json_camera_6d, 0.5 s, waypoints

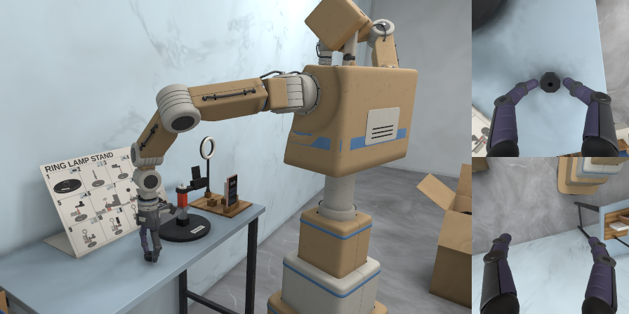R 397 -275 1532, -3 97 25, -77 14 -62, 126, tips 0 -74 146, 0 74 147. L -256 289 991, -2 97 24, 61 21 -77, 40, tips 0 29 146, 0 -28 146. Base. Camera 555, 3 -97 -25
{"right": {"position": [0.397, -0.275, 1.532], "rotation": [0.637, 0.216, -0.740, -0.770, 0.136, -0.623], "gripper": 0.126, "thumb": [0.000, -0.074, 0.146], "index": [0.000, 0.074, 0.147]}, "left": {"position": [-0.256, 0.289, 0.991], "rotation": [0.792, -0.132, 0.596, 0.610, 0.206, -0.765], "gripper": 0.040, "thumb": [0.000, 0.029, 0.146], "index": [0.000, -0.028, 0.146]}, "base": [0.000, 0.000, 0.000]}

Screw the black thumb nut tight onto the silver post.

{"right": {"position": [0.397, -0.275, 1.532], "rotation": [0.637, 0.216, -0.740, -0.770, 0.135, -0.624], "gripper": 0.126, "thumb": [0.000, -0.074, 0.146], "index": [0.000, 0.074, 0.147]}, "left": {"position": [-0.257, 0.292, 0.992], "rotation": [0.792, -0.131, 0.596, 0.610, 0.209, -0.764], "gripper": 0.031, "thumb": [0.000, 0.020, 0.144], "index": [0.000, -0.017, 0.144]}, "base": [0.000, 0.000, 0.000]}
